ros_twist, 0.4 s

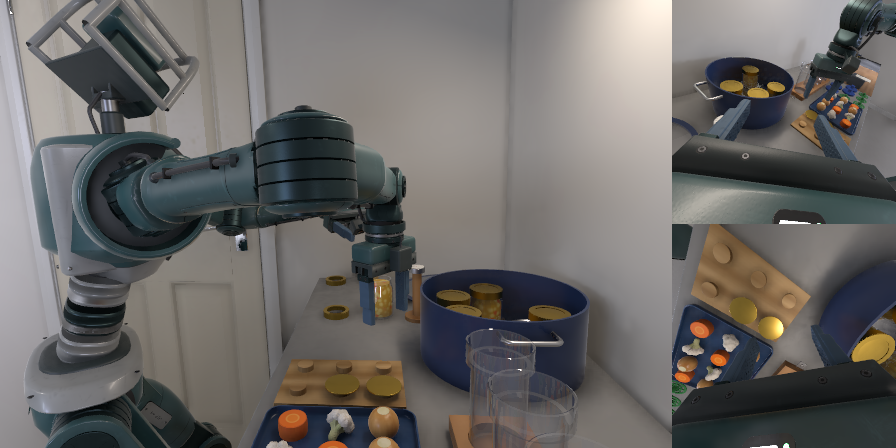R 383 -336 135, 0 0 -100, 99 17 0, 73. L 513 -114 218, -3 -97 -24, -100 3 1, 90. Base. Camera -14 -833 392, 51 84 -17, 85 -53 -4

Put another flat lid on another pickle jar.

right_twist: {linear: {x: 0.000, y: 0.000, z: 0.000}, angular: {x: 0.00, y: 0.00, z: 0.00}}
right_gripper: {position: 0.073}
left_twist: {linear: {x: 0.000, y: 0.000, z: 0.000}, angular: {x: 0.00, y: 0.00, z: 0.00}}
left_gripper: {position: 0.090}
cmd_vel: {linear: {x: 0.000, y: 0.000}, angular: {z: -0.222}}
